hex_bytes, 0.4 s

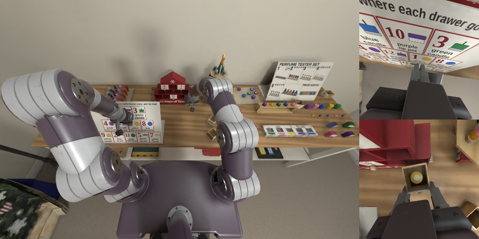R 77 693 594, -7 92 37, 99 1 15, 52. L -290 597 363, 1 97 26, 100 0 0, 3. Base. Head 0 57. Camera 787, 0 84 54, 100 0 0

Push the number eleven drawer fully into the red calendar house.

82181981E7FB8157FF8D8800800800800800800ED9800800800800800
